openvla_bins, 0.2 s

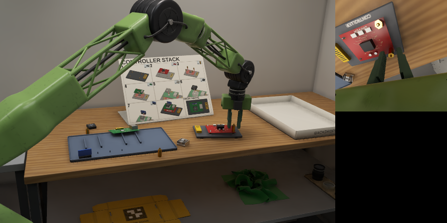R 269 68 1461, -3 95 32, 100 3 1, 28. Base. Camera 1402, 2 -94 -33

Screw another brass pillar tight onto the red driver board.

118 110 115 128 104 121 68 128 128 128
